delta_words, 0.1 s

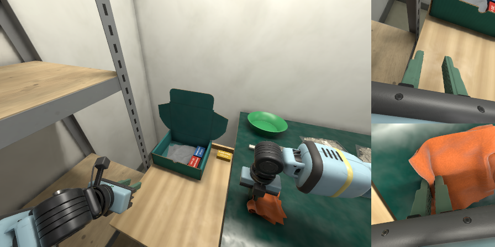R 249 510 245, 8 100 -3, 92 -9 -39, 8. L -176 425 241, 21 70 68, 96 0 -29, 30. Base. Head -8 36. Camera 526, 0 59 81, 100 0 0

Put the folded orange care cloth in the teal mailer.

R right 3 up 7 near 2 tipaway 0 close 1 L right 0 B500500500
